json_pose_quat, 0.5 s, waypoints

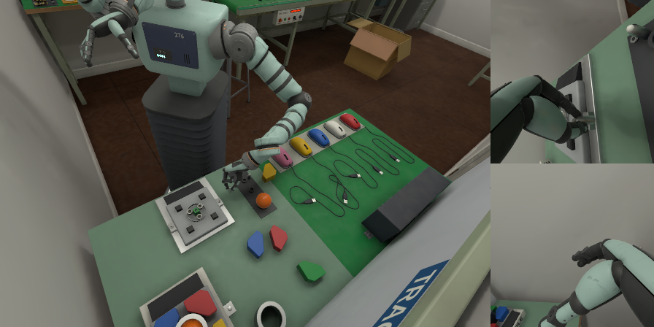R 380 3 460, 68 51 -53, 60 -80 0, 81, tips 13 -10 103, 18 89 104, 3 90 105. L 403 306 64, 48 1 -88, 0 100 1, 1, tips 13 -29 104, 14 -49 105, 6 -37 58. Base. Camera 829 383 742, -63 -5 -78, -20 98 9
{"right": {"position": [0.380, 0.003, 0.460], "rotation": [0.151, -0.829, -0.276, -0.463], "gripper": 0.081, "thumb": [0.013, -0.010, 0.103], "index": [0.018, 0.089, 0.104], "middle": [0.003, 0.090, 0.105]}, "left": {"position": [0.403, 0.306, 0.064], "rotation": [0.249, -0.001, 0.969, 0.004], "gripper": 0.001, "thumb": [0.013, -0.029, 0.104], "index": [0.014, -0.049, 0.105], "middle": [0.006, -0.037, 0.058]}, "base": [0.000, 0.000, 0.000]}

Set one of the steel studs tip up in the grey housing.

{"left": {"position": [0.476, 0.231, 0.078], "rotation": [0.250, 0.108, 0.962, -0.026], "thumb": [0.014, -0.034, 0.103], "index": [0.014, -0.044, 0.104], "middle": [0.005, -0.037, 0.058]}}
